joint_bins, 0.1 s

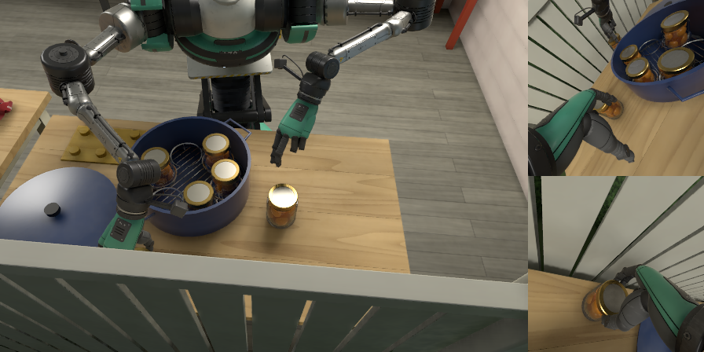R joints 115 37 -101 73 60 -73 78, 732 -254 98, 0 1 -100, 82 -57 0, 66, tips 15 7 124, 24 88 125, 6 88 125, -10 42 57, -21 41 52. L joints 138 67 -115 133 82 -51 31, 474 119 139, 0 0 -100, -76 65 0, 96, tips 15 11 123, 24 -104 125, 7 -105 126, -10 -40 66, -21 -39 60. Torso joints 101. Base. Camera 1079 -38 854, -58 9 -81, 13 99 2

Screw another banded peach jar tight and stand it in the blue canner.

128 128 128 127 128 128 128 135 127 118 133 128 135 129 128 134 130 128 128 128 128 128 128 128 128 128 128 128 128 128 254 128 128 128 128 128 128 128 128 128 128 128 128 128 128 128 128 128 128 128
